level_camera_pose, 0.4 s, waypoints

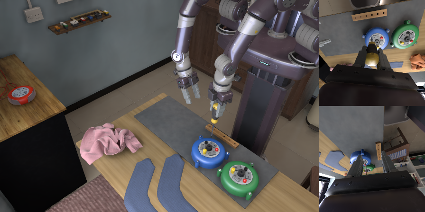R 162 810 960, 31 89 -33, 74 -1 67, 52. L 235 731 787, -1 100 0, 40 0 -92, 32. Base. Camera 976, 0 67 75, 100 0 0
R540703490531589467574499567052 L559683447499600500540500408032 B500500500

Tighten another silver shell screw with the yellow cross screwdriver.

L563683443499600500595501467015
